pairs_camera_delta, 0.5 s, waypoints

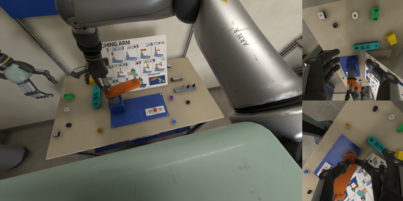R -237 -65 516, -14 63 77, -82 -50 26, 6, tips 0 -13 144, 23 78 145, 0 11 146, -23 78 145. L -491 -61 514, 27 48 83, -1 -87 50, 65, tips 0 42 145, 23 -41 146, 0 -40 147, -23 -40 147. Base. Camera 1486, 0 -51 -86

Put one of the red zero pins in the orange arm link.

R: position x=-1 y=+5 z=+8 grip=-6 thumb thumb_x=+0 thumb_y=+14 thumb_z=-6 index index_x=+0 index_y=+0 index_z=+0 middle middle_x=+0 middle_y=-23 middle_z=-11 ring ring_x=+0 ring_y=+0 ring_z=+0 | L: grip=+1 thumb thumb_x=+0 thumb_y=+0 thumb_z=+0 index index_x=+0 index_y=-1 index_z=+0 ring ring_x=+0 ring_y=-1 ring_z=+0 | base forward=+0 left=+0 turn_left=+0.0
